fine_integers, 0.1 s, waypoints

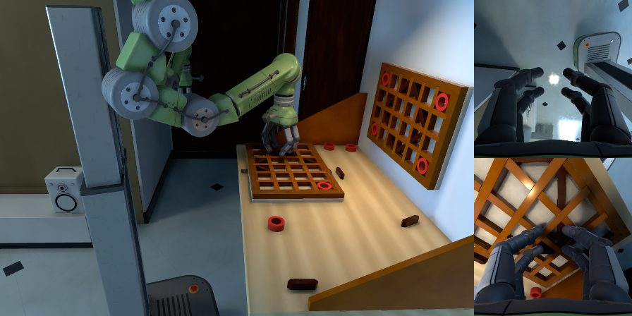R 423 -98 50, -1 1 -100, -50 87 2, 30, tips 19 -23 146, 18 23 147, -18 23 147, -18 -25 147. L 204 481 57, 1 0 -100, -18 -98 0, 30, tips 18 23 147, 18 -23 147, -18 -23 147, -18 23 147. Base. Camera 20 -927 445, 27 86 -43, 96 -29 1
42282,-9792,4956,8100,-30337,-247,2998,1864,-2293,14611,1842,2305,14651,-1842,2318,14659,-1842,-2530,14687,20436,48106,5687,-31274,2904,-96,3001,1842,2302,14668,1842,-2298,14668,-1842,-2298,14668,-1842,2298,14667,0,0,0

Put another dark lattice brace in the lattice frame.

44066,-13910,5724,8275,-30278,-312,2281,1864,-1904,14711,1842,1865,14650,-1842,1878,14658,-1842,-1936,14686,20476,48088,5684,-31278,2835,-68,2924,1842,2266,14687,1842,-2262,14694,-1842,-2262,14694,-1842,2262,14693,18,26,0
